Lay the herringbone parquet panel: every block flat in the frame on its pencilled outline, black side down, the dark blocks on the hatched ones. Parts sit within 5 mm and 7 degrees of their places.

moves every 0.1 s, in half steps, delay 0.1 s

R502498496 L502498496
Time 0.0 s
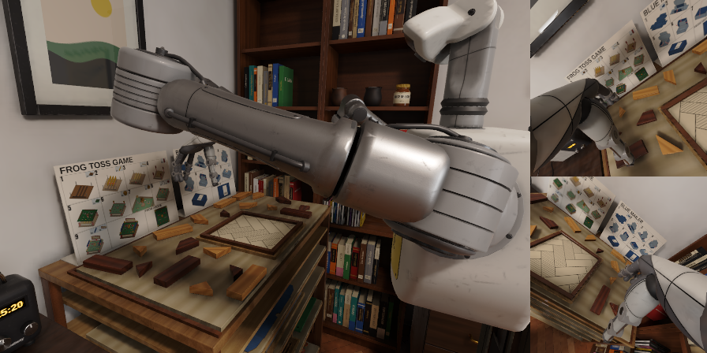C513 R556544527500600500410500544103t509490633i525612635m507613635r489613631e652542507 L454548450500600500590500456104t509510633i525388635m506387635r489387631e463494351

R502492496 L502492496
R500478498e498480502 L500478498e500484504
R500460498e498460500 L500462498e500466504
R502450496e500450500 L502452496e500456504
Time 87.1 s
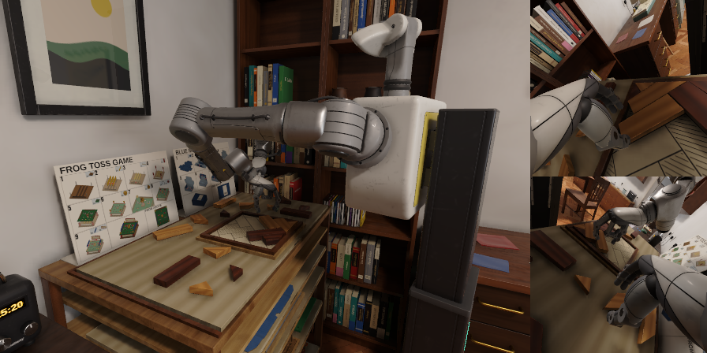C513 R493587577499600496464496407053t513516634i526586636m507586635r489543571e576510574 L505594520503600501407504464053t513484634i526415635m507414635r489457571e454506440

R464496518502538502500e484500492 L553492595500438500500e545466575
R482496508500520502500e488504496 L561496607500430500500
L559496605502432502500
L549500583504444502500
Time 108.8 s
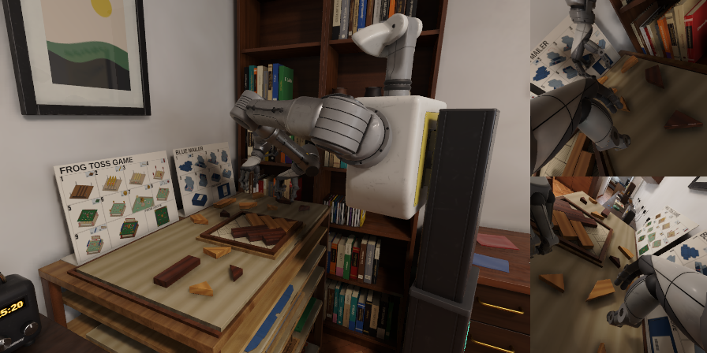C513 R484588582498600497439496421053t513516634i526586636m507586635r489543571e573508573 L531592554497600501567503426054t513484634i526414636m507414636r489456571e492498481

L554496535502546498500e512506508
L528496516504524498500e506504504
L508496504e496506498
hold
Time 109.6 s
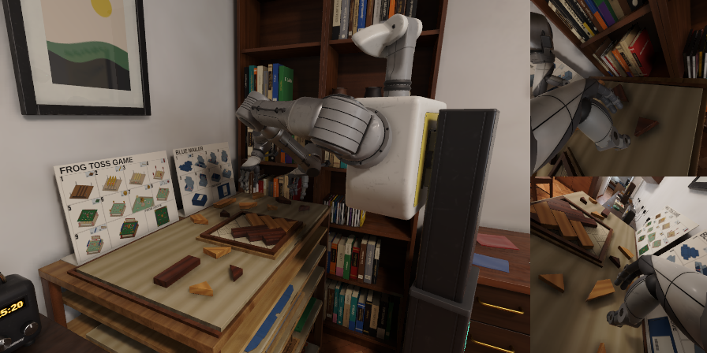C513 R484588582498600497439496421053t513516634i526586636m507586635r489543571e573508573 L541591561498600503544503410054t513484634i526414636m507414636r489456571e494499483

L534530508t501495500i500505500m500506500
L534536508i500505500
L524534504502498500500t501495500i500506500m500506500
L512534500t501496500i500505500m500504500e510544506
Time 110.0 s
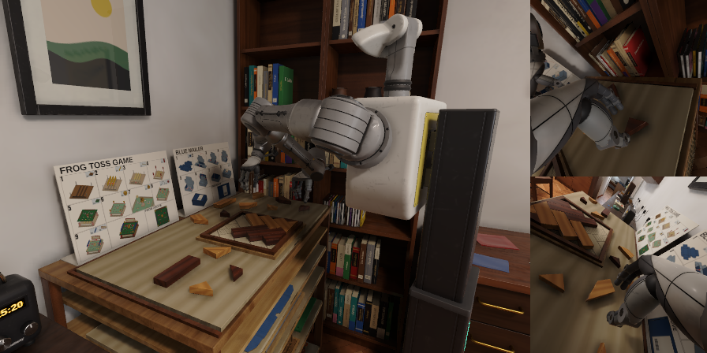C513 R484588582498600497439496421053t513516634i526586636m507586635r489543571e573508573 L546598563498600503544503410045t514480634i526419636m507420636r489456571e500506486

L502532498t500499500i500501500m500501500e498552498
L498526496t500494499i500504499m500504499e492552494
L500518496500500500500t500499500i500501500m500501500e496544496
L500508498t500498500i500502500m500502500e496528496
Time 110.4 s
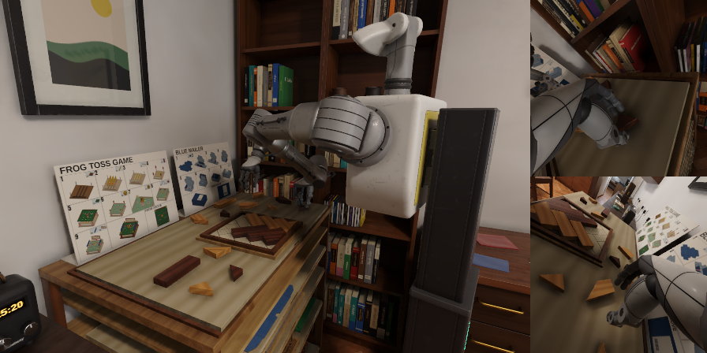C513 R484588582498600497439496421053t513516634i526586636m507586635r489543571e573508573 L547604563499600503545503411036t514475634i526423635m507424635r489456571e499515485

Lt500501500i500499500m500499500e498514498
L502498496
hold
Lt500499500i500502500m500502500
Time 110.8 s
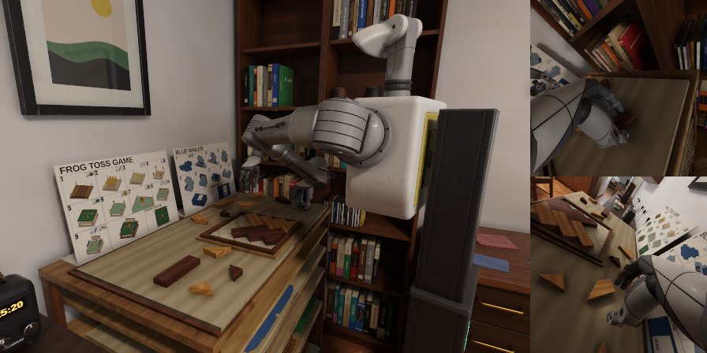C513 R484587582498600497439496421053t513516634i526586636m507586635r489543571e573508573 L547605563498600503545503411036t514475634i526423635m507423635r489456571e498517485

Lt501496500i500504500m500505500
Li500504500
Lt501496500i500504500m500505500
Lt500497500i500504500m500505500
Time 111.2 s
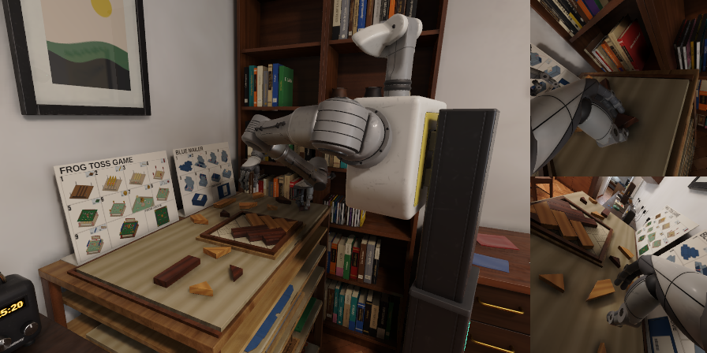C513 R484588582498600497439496421053t513516634i526586636m507586635r489543571e573508573 L547605563498600503545503411029t515472634i526427635m507428635r489456571e498517485

Lt500497500i500504500m500505500
Lt500497500i500504500m500505500
Lt500501500i500505500m500502500
Lt500498500i500501500m500501499
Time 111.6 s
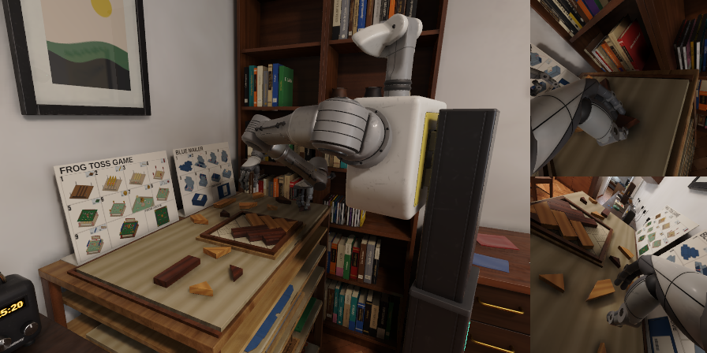C513 R484588582498600497439496421053t513516634i526586636m507586635r489543571e573508573 L547605563498600503545503411022t515470634i526431635m507433636r489456571e498517485

Lt501492498i499502499m500503498r500500498
Lt501487497i499503499m499504498r500500497
Lt501491498i499503499r500500497
R496498496500504500500 L500496498t500492498i499505499m500505499r500500497
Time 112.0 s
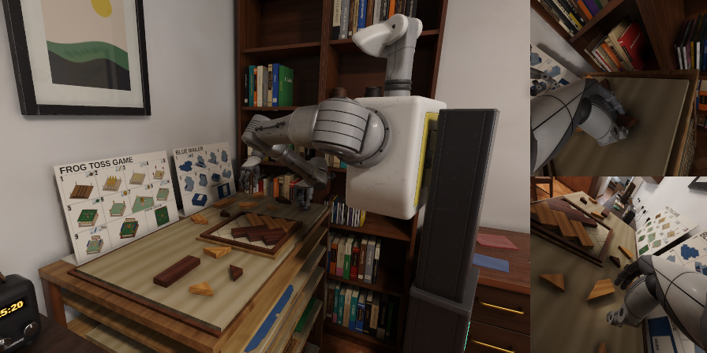C513 R484588582498600497439496421053t513516634i526586636m507586635r489543571e573508573 L547605563498600503545503411020t515468634i526431636m507433635r489456569e498517485

R476498494500516500500 L500484498t500492499r500500497
R450498493500532500500 L500472496t500492498r500500497
R418500491502554500500 L500462496t500491498r500500497
R396500491502570500500e437488463 L498458496500502500500t500491497r500499497e494470500
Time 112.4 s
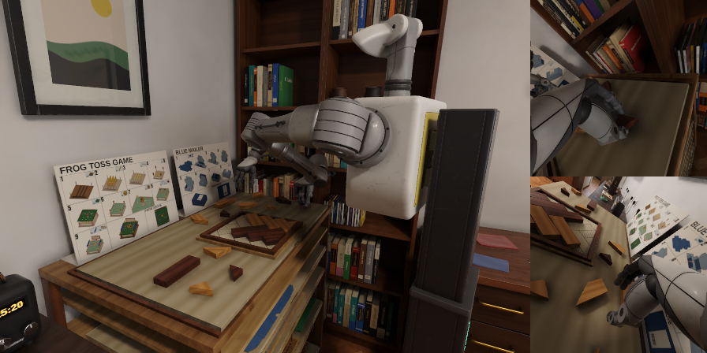C513 R474588582498600497422497438053t513516634i525586636m507586635r489543571e568508570 L547600563498600503545504411020t515469634i525432636m507434635r489456565e497514484

R392500495502580502500e427474451 L494456490500518500500t500491497r500499497e478460490
R402500499502584502500e421464439 L490458484500536500500t500491497r500499497e458460477
R420500505502584502500 L482474476500558500500t500490498r500499498e439468463
R438498513504582502500e419462419 L478490470500574500500t500489498i499506498m500505498e431476453
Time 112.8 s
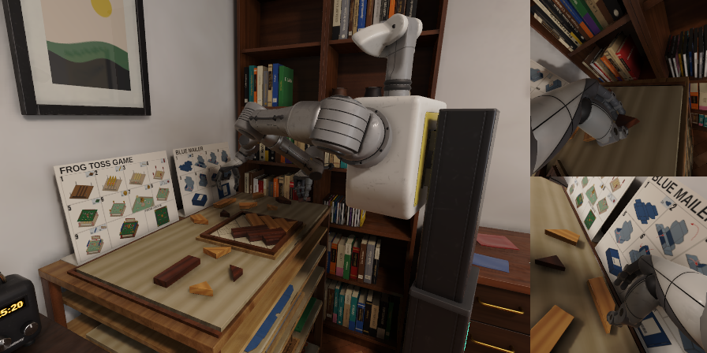C513 R453590582498600498400498494053t513516634i525586636m507586635r489543571e552500558 L545593560499600503520504402020t515469634i525432636m507434636r489455561e489505480

R462496519504574502500e429470421 L476498466500582498500t500488497r500499499e437476451
R486498520504562502500e437478419 L478500468500580498500t500488497e451470461
R500494522504546502500e457486439 L482498476500564498500t500488497m499506498
R508494520504530502500m499501500e484500480 L486498482500546498500t500488497
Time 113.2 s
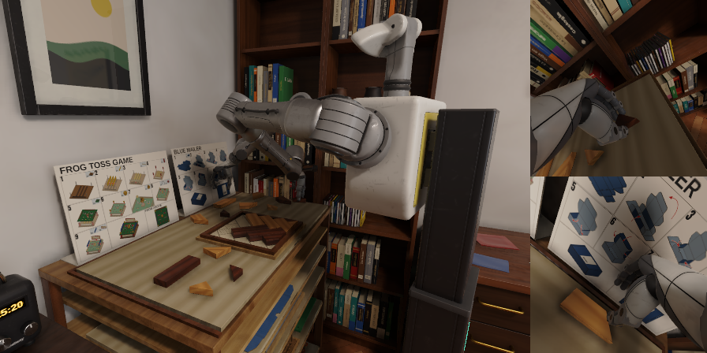C513 R448589587497600500408497539053t513516634i525586636m507585635r489543571e540492543 L540592554501600504466504406020t515468634i526432635m507434635r489454560e479498472

R512498518502524500500e510510516 L490498486500538500500t500488497
R512500512500522500500e518514528 L492500486498536500500t500488497
R524502522500524502500e524510534 L488500482498546500500t500488497
R551502541500528502500e543504551 L482498476500564500500t500488497
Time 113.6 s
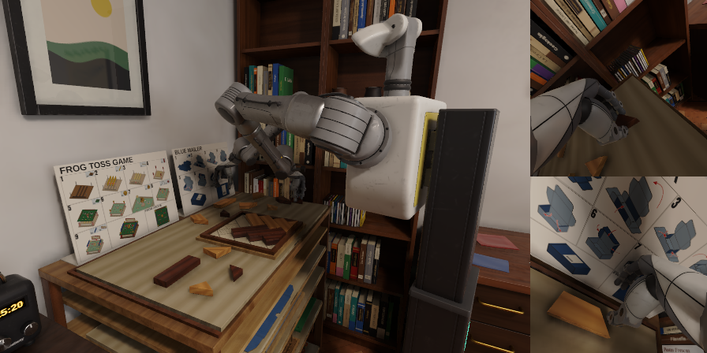C513 R450590592498600502416497554054t513516634i525586636m506586635r489543571e543492547 L538593551502600503439503421020t515468634i525432635m506434635r489454560e481491472

R579504555500524502500e571506579 L478496470500576500500t500488497
R597502563500514502500e599514597 L478496470498582500500t500488497e552476531
R605500565e613524596 L480498470498584500500t500488497e528516526
R607502565e617534586 L478500468498584500500t499488497e506550518
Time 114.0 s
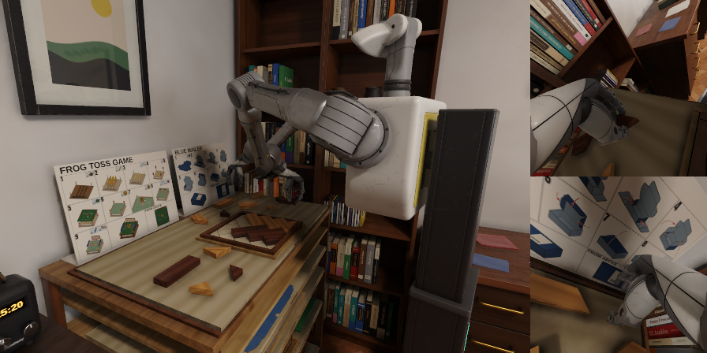C513 R466590604497600503423496564054t513516634i525586636m506586635r489543571e557492561 L534592546503600503408504462019t515468634i525432635m506434635r489454560e488484476

R605502561e609530567 L474502464498584500500t499488497e498568516
R603502557 L472502464496584502500t499488497e500578514
R593498549 L474500464498582502500t499488497e506580518
R575500537 L476500466498582502500t499488497e512578516
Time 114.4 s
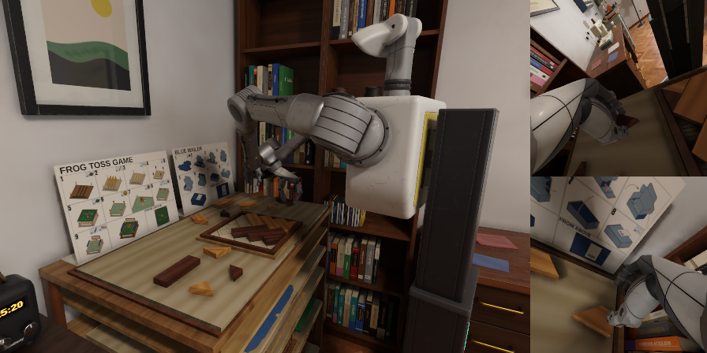C513 R490591619497600502423496564054t513516634i526586636m506586635r489543571e586496578 L528592539504600500405504531019t515468634i525432635m506434635r489454560e488497479

R550500523 L476500466498582502500t499488497e528560524
R522500510 L476502466496584502500t499488497e540538527
R506498500 L478500468498584502500t499488497e540526525
L478500468498584502500t499488497e540510523
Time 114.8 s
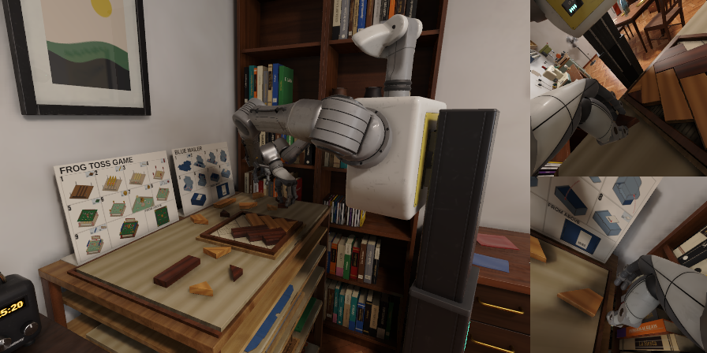C513 R497591622497600502423496564054t513516634i525586636m506586635r489543571e591495579 L522592532503600498441503580019t515468634i525432635m506434635r489454560e493504482

L478500466498582502500t499488497
L480498468498582502500t499488497
L482500468500584502500t498488497
L478500468500584502500t498488497
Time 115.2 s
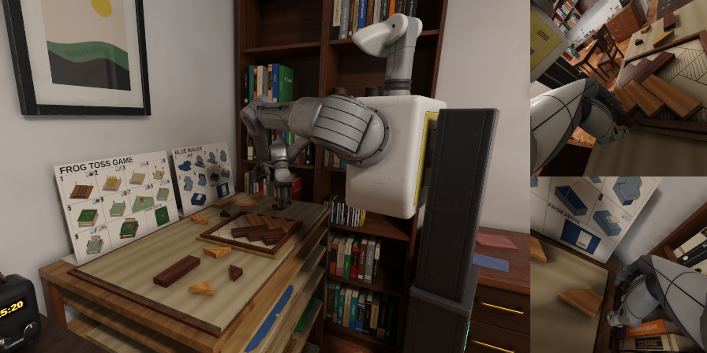C513 R497591622497600502423497564054t513516634i525586636m506586635r489543571e591495579 L517592526501600497498504600019t515468634i525432635m506434635r489454560e499499485

L480500470500576502500t498488497
L484498474500560502500t498488497m501505498
L490498484500540500500t498488497
L498498492500518500500t498488497
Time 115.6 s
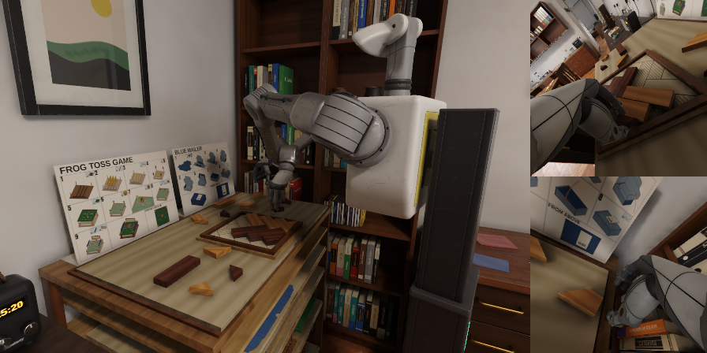C513 R497591622497600502423496564054t513516634i525586636m506586635r489543571e590495579 L513592521499600497542503591020t515469634i526432635m507434635r489454560e500491485

Lt498488497
Lt498488497
Lt498488497
R498504488 L500504496t498488497
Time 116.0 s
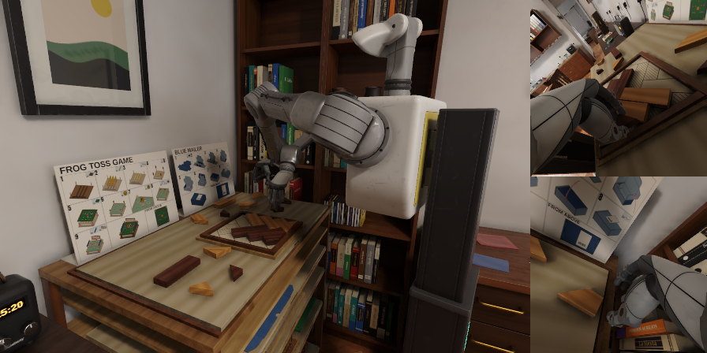C513 R497591622497600502423497564054t513516634i525586636m506586635r489543571e590495579 L513592521499600497544504590020t515469634i526432635m507434635r489454560e501491485

R492518474 L498518494t498488497
R488532466500502500500 L498526494t498488497
R490536472 L500528494t498488497e494536502
R494534480 L500522494t498488497e488536498
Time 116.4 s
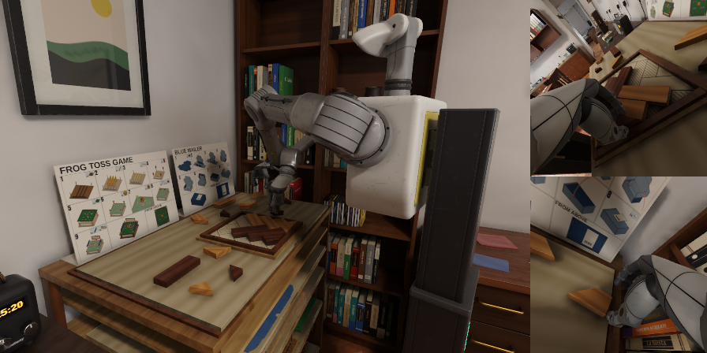C513 R495597617497600502424497564054t513516634i525586636m506586635r489543571e589501579 L513597521499600496544504590020t515469634i526432635m507434635r489454560e500495485

R498532488 L498512492t498488497e488530498
R500528494 L498502490t498488497e490514496
R500522496 L498500488t498488497e496508500
R502514496 L498500490t498488497e496504498
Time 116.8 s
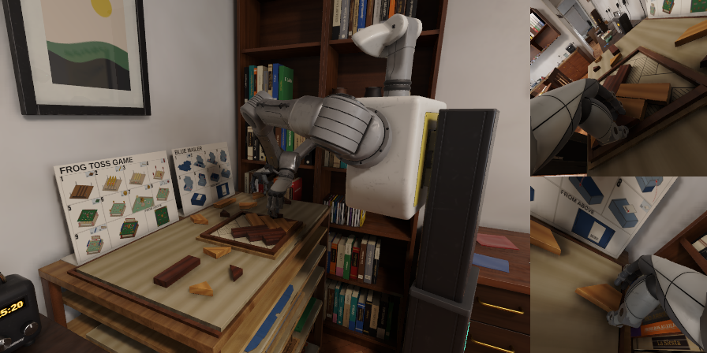C513 R494604616497600502424497564054t513516634i525586636m506586635r489543571e588506579 L512599519499600497544504590020t515469634i526432635m507434635r489454560e498498484

L498500492t498488497e500508502
Lt498488497e500510502
Lt498488497
Lt498488497
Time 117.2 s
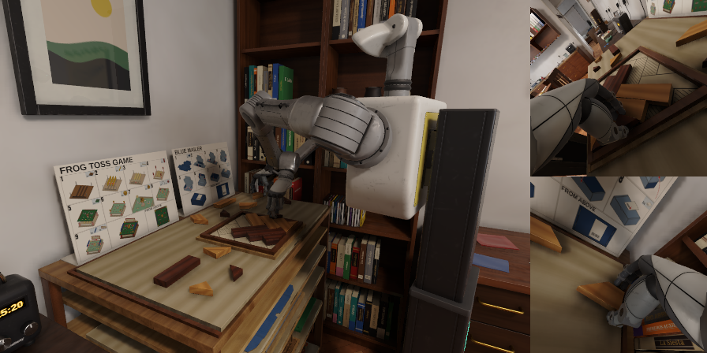C513 R494605616497600502424497564054t513516634i525586636m506586635r489543571e589507579 L512600519499600497544504590020t515469634i526432635m507434635r489454560e497498484

L500500496t498488497
Lt498488497
Lt497488497
Lt497488497
